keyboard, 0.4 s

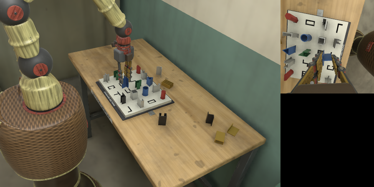R -50 745 1089, 2 100 1, -74 2 -68, 29. Base. Camera 876, 3 61 79, 100 -4 0

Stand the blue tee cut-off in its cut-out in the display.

> a31 f30 w2 e9 x29
